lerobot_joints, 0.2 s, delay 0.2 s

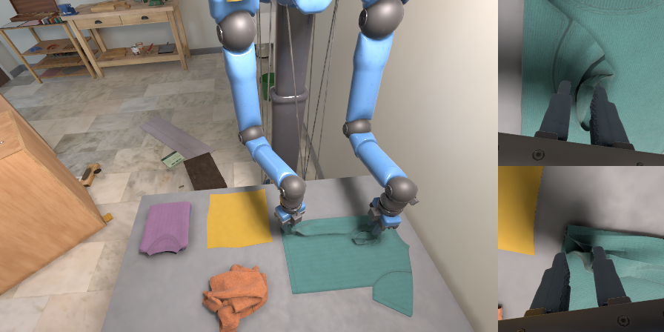R joints -19 3 99 0 -103 -6, 434 -91 860, 0 0 -100, -43 90 0, 28. L joints -1 6 95 0 -102 -89, 476 212 860, 0 0 -100, 100 0 0, 24. Torso joints 747. Base. Camera 847 -215 1643, -68 0 -73, 7 100 -6
{"right_j1.pos": -19.3, "right_j2.pos": 3.3, "right_j3.pos": 99.3, "right_j4.pos": 0.0, "right_j5.pos": -102.6, "right_j6.pos": -6.0, "right_grip.pos": 30, "left_j1.pos": -0.6, "left_j2.pos": 6.4, "left_j3.pos": 95.4, "left_j4.pos": -0.1, "left_j5.pos": -101.9, "left_j6.pos": -89.5, "left_grip.pos": 26, "t1.pos": 746.6, "forward.pos": 0.0, "left.pos": 0.0, "turn_left.pos": 0.0}

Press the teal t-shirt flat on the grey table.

{"right_j1.pos": -19.5, "right_j2.pos": 3.0, "right_j3.pos": 99.4, "right_j4.pos": 0.0, "right_j5.pos": -102.5, "right_j6.pos": -22.3, "right_grip.pos": 30, "left_j1.pos": -0.6, "left_j2.pos": 6.4, "left_j3.pos": 95.2, "left_j4.pos": -0.1, "left_j5.pos": -101.7, "left_j6.pos": -89.5, "left_grip.pos": 26, "t1.pos": 746.6, "forward.pos": 0.1, "left.pos": 0.1, "turn_left.pos": 0.0}
